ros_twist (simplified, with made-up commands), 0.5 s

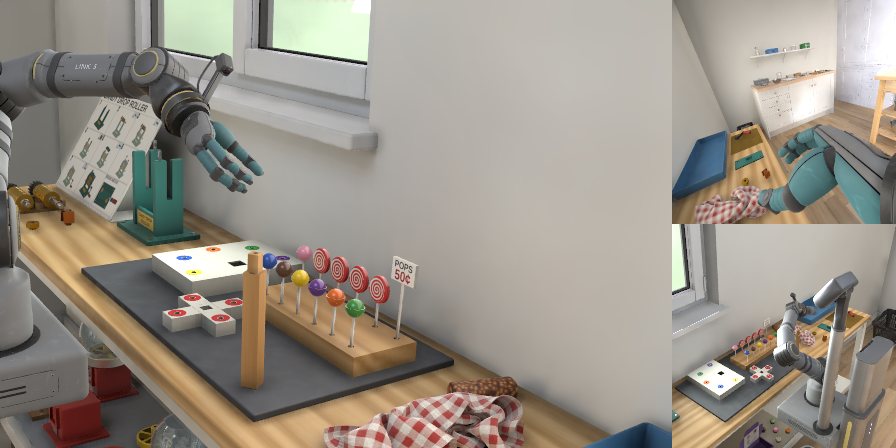R 338 -251 323, 59 -55 -59, -70 -71 -5, 46, tips 13 10 104, 18 69 105, 3 69 105. Base. Camera -175 -1154 546, 56 78 -26, 82 -57 5

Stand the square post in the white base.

twist: {linear: {x: 0.000, y: -0.009, z: -0.054}, angular: {x: -0.01, y: 0.20, z: 0.67}}
gripper: {position: 0.047}
thumb: {thumb_x: 0.000, thumb_y: 0.000, thumb_z: 0.000}
index: {index_x: 0.000, index_y: 0.000, index_z: 0.000}
middle: {middle_x: 0.000, middle_y: 0.000, middle_z: 0.000}
cmd_vel: {linear: {x: 0.000, y: 0.000}, angular: {z: 0.000}}
